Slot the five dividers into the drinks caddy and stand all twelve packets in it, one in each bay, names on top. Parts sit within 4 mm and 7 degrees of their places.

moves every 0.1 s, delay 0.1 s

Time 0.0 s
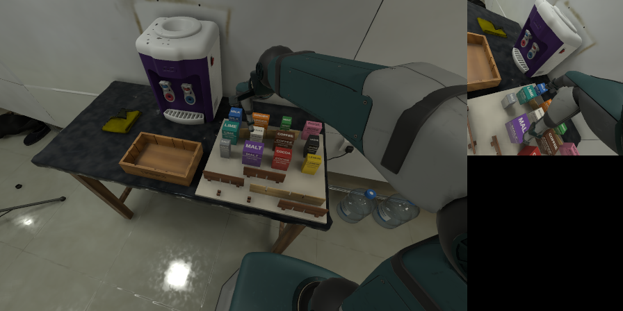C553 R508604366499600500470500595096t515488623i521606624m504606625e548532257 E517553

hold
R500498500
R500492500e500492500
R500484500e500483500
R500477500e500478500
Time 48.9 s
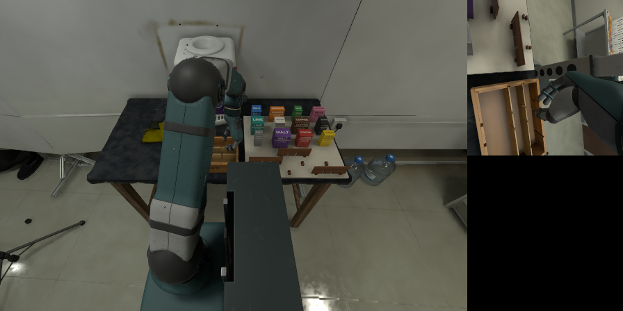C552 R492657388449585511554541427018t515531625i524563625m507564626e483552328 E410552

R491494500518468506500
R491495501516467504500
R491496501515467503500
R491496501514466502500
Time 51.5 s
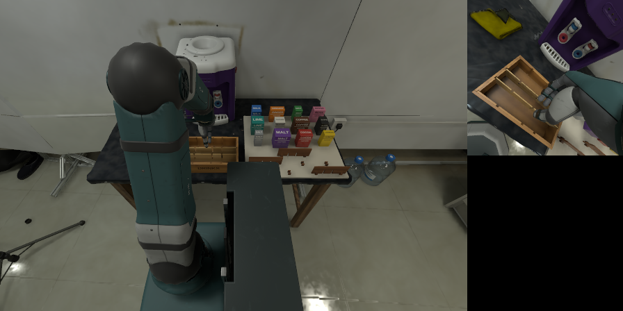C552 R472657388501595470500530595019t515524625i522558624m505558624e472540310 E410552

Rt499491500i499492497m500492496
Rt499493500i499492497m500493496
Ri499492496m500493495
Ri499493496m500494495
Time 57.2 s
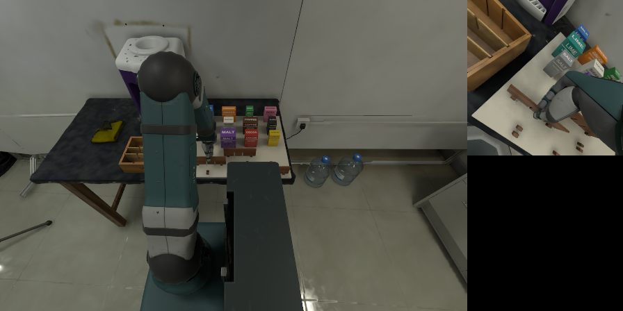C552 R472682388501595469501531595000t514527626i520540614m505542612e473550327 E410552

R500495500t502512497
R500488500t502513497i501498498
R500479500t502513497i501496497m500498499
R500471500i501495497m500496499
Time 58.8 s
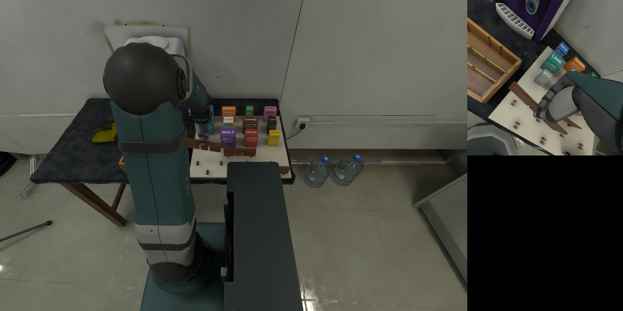C552 R467655389494594467509533594000t515529626i520541615m505542613e471540310 E410552

R458500505494524508500
R456501505493525508500
R455501505493525507500
R456501505493525506500
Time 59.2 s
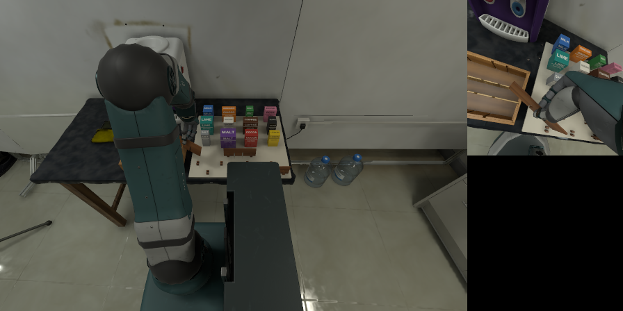C552 R449656390471589464535545582000t515529626i520541615m505542613e466542314 E410552

R456500504493526505500
R455500503493526504500
R455500503494526503500
R456501503494526502500
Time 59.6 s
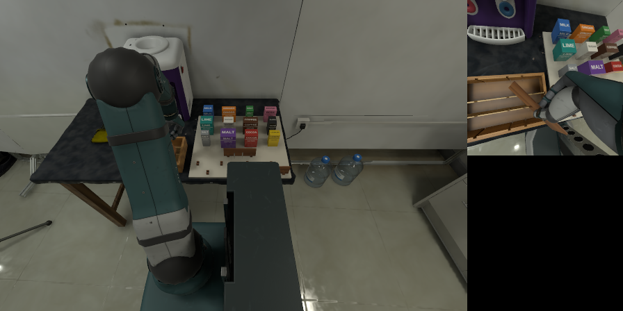C552 R427656392450582471561556556000t515529626i520541615m505542613e457546319 E410552

R455500503493526501500
R455501503493526500500
R456503503494526499500
R459507503495524498500
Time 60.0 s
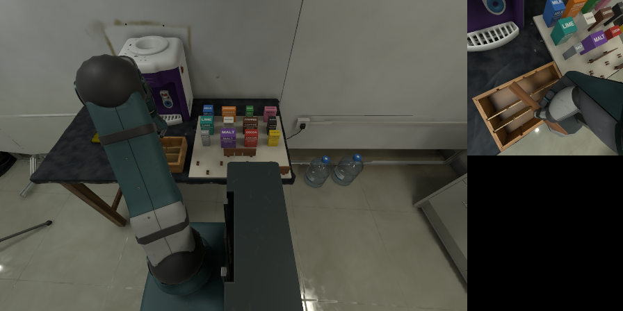C552 R410656394442580483575560528000t515529626i520541615m505542613e450550322 E410552

R472518502497516498500
R486526501499508499500
R496519501
R500507500
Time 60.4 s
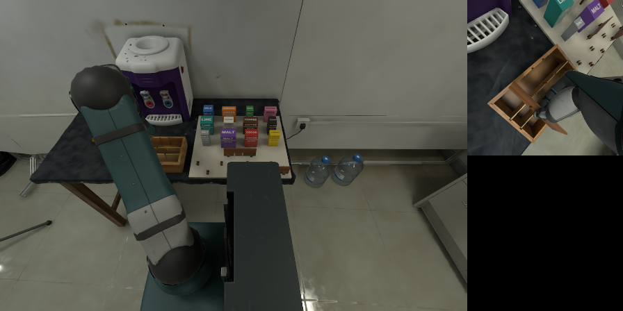C552 R398663395441580493580559505000t515529626i520541615m505542613e442557327 E410552

R501501500500500500500
hold
R500499500
hold
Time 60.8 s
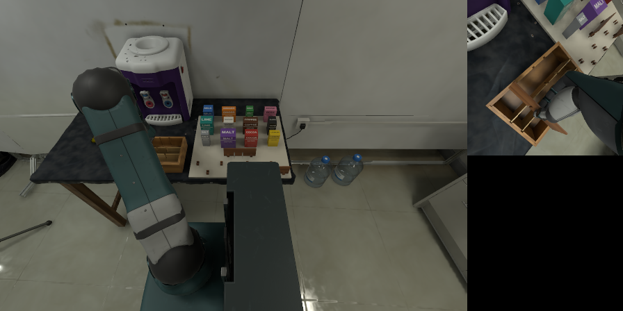C552 R398665395441580493580559505000t515529626i520541615m505542613e442558327 E410552

hold
hold
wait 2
R500506499
R500512499501499501500
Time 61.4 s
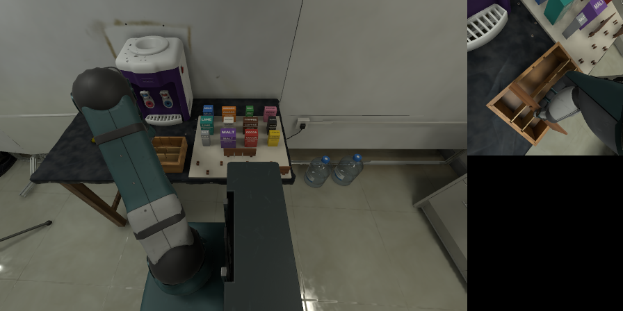C552 R398664395441580493580559505000t515529626i520541615m505542613e442558327 E410552

R500509499
R501503499
hold
hold
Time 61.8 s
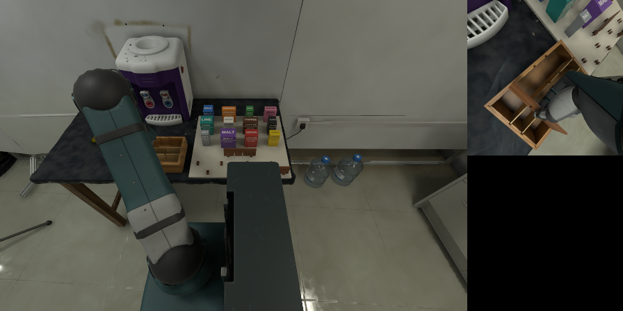C552 R398668394441580494580560506000t515529626i520541615m505542613e441558328 E410552

hold
hold
R500502500
R499505500499501500500
R499507500
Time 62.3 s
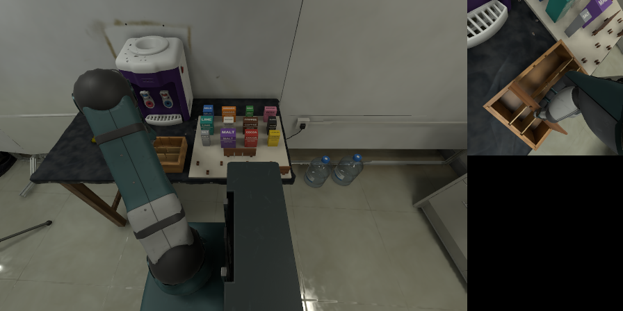C552 R398669395441580494580560506000t515529626i520541615m505542613e441559329 E410552

R500507500500500500500
hold
R500501500
R500500500
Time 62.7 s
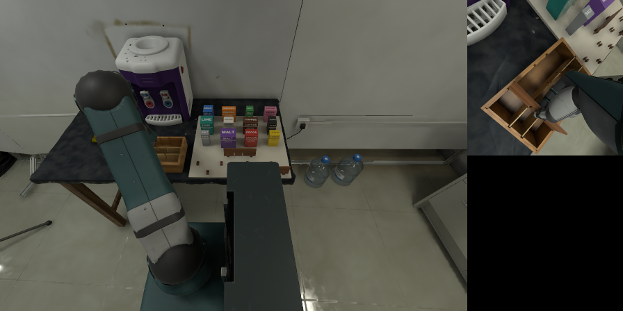C552 R398671395441580494580560506000t515529626i520541615m505542613e441560329 E410552

hold
R500500500
R497501500
R494503500
R492504500
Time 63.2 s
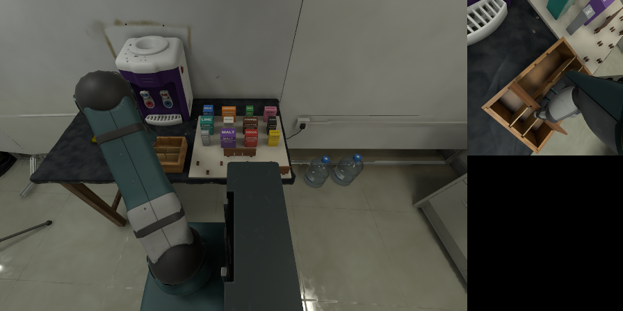C552 R397671395441580494580560506000t515529626i520541615m505542613e440560329 E410552

R492505499t500507498
R492508499t499511498i501497498
R494511500t499513497m500498499
R496512501t498514497
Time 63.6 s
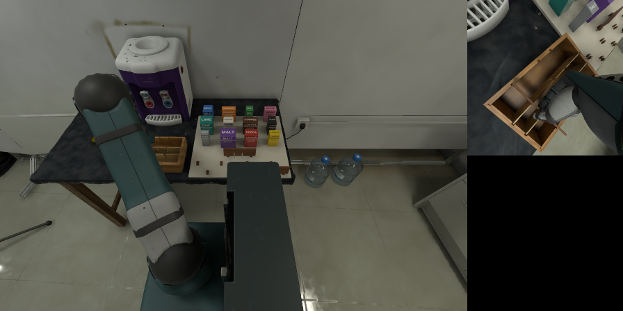C552 R394674394441580494580559505001t515526626i519542614m505541613e438562330 E410552

R498512500
R498509500
hold
hold
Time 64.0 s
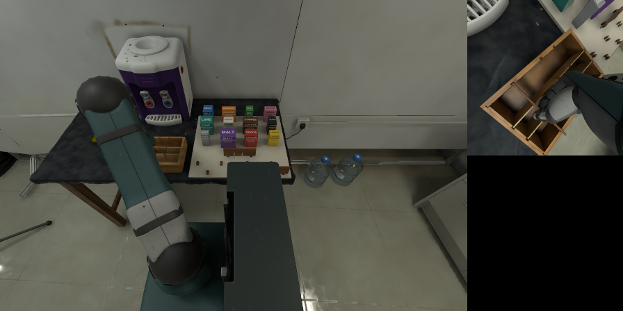C552 R394677394441580494580559505001t514526626i519542614m505542613e437564331 E410552

Rt500496499i500499500m500499500
Rt502493500i500499500
Rt504491500i500500499
Rt506489500i500501500
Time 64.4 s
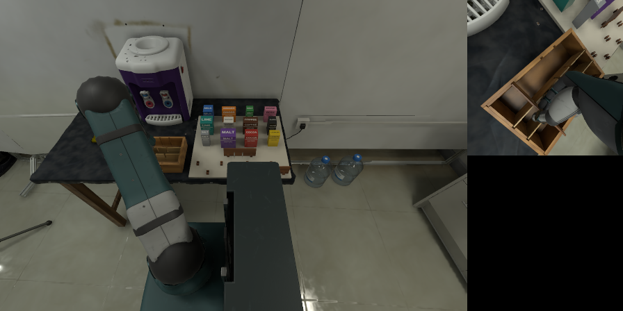C552 R394677394441580494580560505007t516520626i519542614m505541613e437564332 E410552

Rt501490500i500501500m500500499
Rt497491499
Rt495492499
Rt496493499
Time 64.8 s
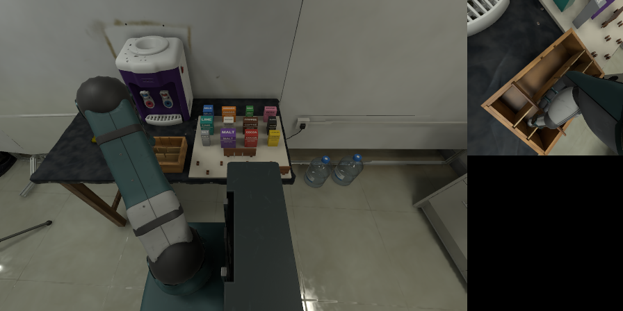C552 R394677394441580494580560506019t516509625i519542614m505542613e437564332 E410552

Rt498494499
hold
hold
Rt500500499
R500500500t500501500
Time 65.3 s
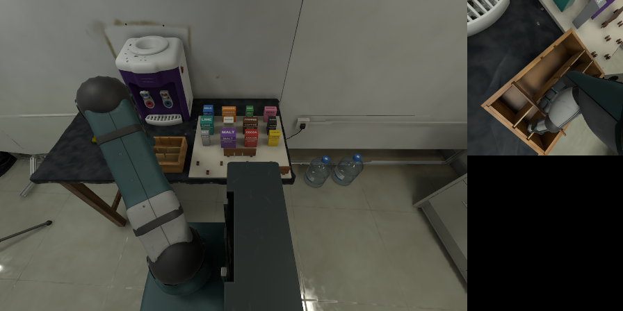C552 R394677394441580494580560506025t514503624i519542614m505542613e437564332 E410552

R502499500t500502500
R505499501t500502500
hold
R502497500t500502500
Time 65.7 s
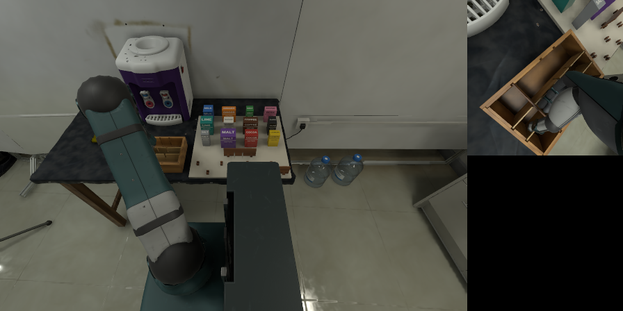C552 R395677395441580494580560506022t514505624i520542614m505542613e438564332 E410552

R500484500t501504500
R500470500t501505500
R503457500500501500500
R508453499499503499500t500503501
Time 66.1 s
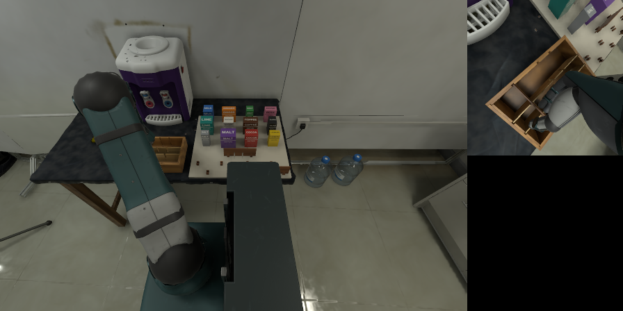C552 R396666395441580494580560505018t515510624i520542614m505542613e441558327 E410552

R525465498498511499500t500502501
R542481498497518498500
R552491498496522497500t500500501
R553494497495522497500t500499500
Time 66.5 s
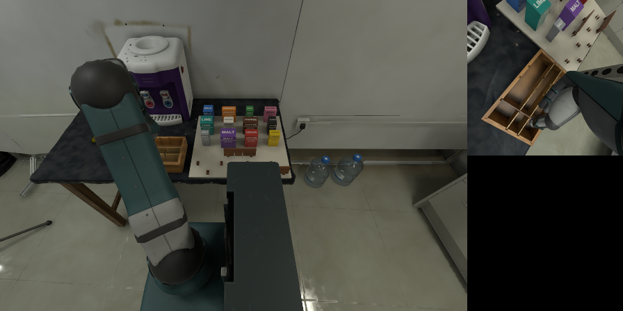C552 R411655394442582505580558485016t515511625i520542614m505542613e449551323 E410552

R553495497495523497500
R553495497495523497500
R553496498496523497500
R552498498496523497500
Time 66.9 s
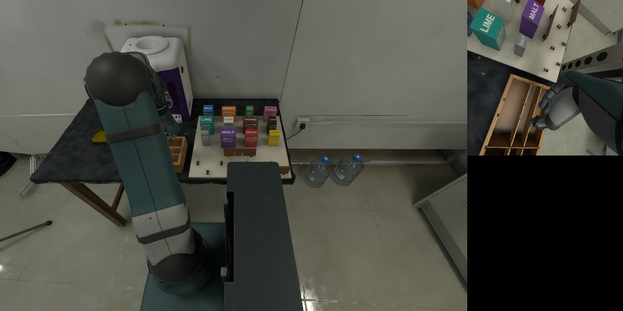C552 R431653394449584516574553459017t515511625i520542614m505542613e456548321 E410552

R552499498495523497500
R551500497495522497500
R551500498495523497500
R551501498495523497500
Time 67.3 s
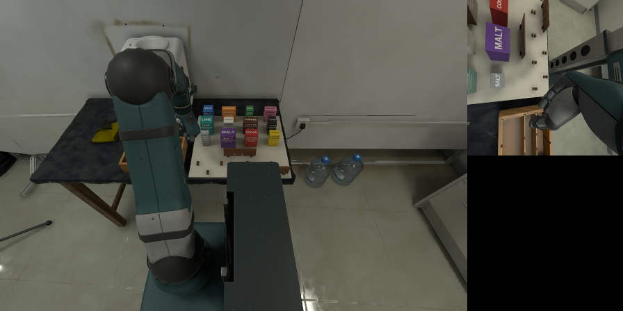C552 R458653394461588527555546431017t515511625i520542614m505542613e467547321 E410552

R550503499496522497500
R550504499496522497500
R550504499495522497500
R549505499495522497500
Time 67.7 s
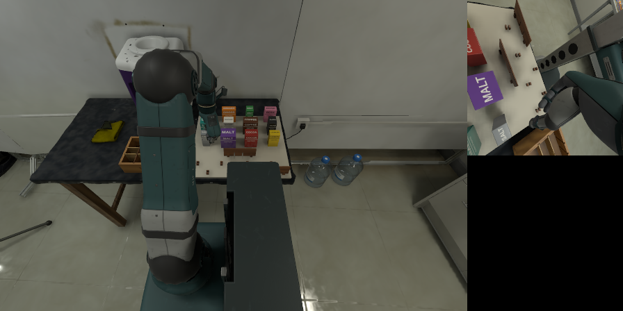C552 R478654394472591532534540415017t515511625i520542614m505542613e473548323 E410552

R549506499495522497500
R548505500495521497500
R543505500496519498500
R534504500496515498500
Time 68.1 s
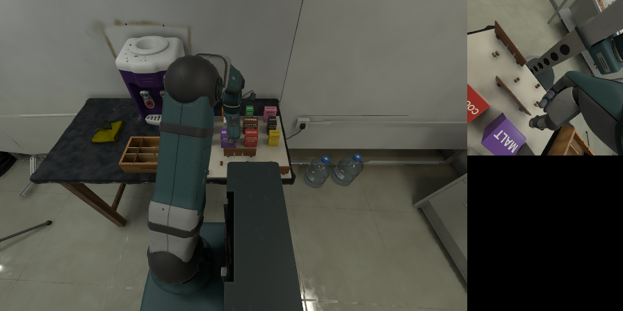C552 R502656393487594532504532405017t515511625i520542614m505542613e485553329 E410552

R518502500498509499500
hold
hold
hold
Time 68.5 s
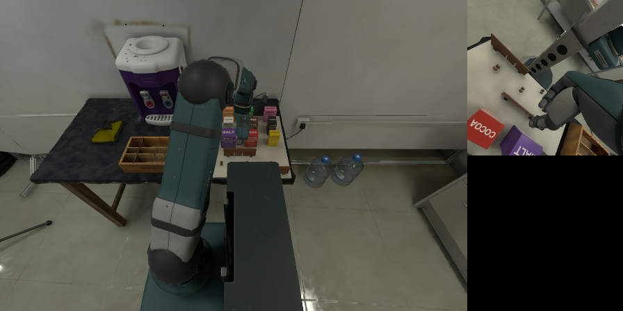C552 R508657393490595531497531405017t515511625i520542614m505542613e488555330 E410552

hold
hold
R500501501
R500501501500500500500
hold
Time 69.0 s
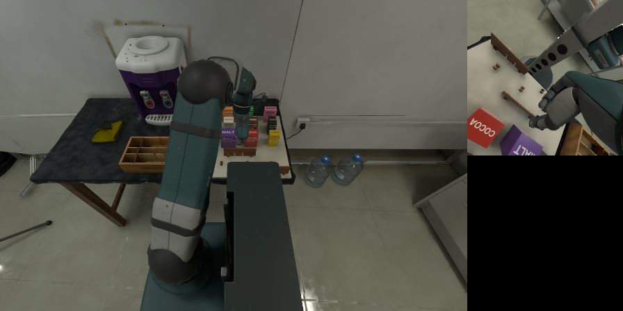C552 R507657394490595531497531405017t515511625i520542614m505542613e488555330 E410552

hold
R499512499
R500526499
R500535498
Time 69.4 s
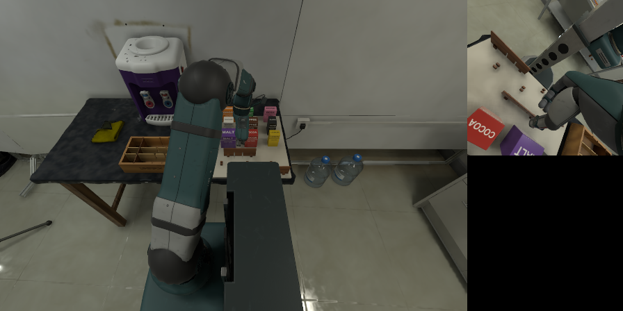C552 R507663393490595531497531405017t515511625i520542614m505542613e488557332 E410552

R500537498
R500534499501500500500
R500530500
R500523501
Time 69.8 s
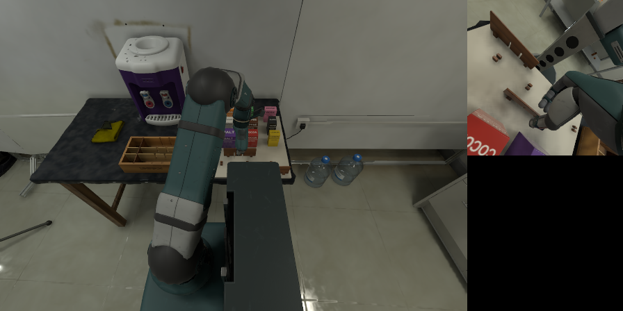C552 R507677393490595531497531405017t515511625i520542614m505542613e490563337 E410552

R500517503
R500508503
R500503501
hold
